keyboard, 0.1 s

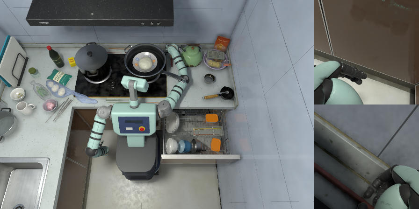R 85 1592 1298, -24 97 6, 0 -6 100, 3, tips 15 28 91, 15 51 92, 5 36 62. L -555 2041 518, -8 61 79, 70 -53 48, 81, tips 13 10 103, 18 -89 104, 3 -89 105. Base. Camera 2390, 0 91 42, 100 0 0

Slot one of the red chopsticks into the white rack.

R> x3 thumb 0 2 0 index 0 -3 1
